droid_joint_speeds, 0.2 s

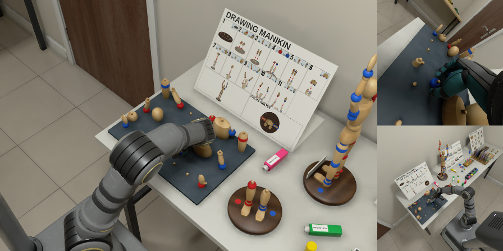R joints 31 26 37 111 32 40 -96, 456 112 829, 0 0 -100, 29 96 0, 33, tips 12 16 105, 20 62 106, 6 62 106. Torso joints 452. Base. Camera -96 -493 1885, 46 47 -76, 71 -70 -1

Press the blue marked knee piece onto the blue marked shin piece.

[0.00, 0.03, -0.01, 0.00, -0.01, -0.02, -0.02, 0.59, 0.000, 0.000, 0.000, 0.000, 0.000, 0.000, 0.000, 0.000, 0.000, 0.000, 0.000, 0.000, 0.00]
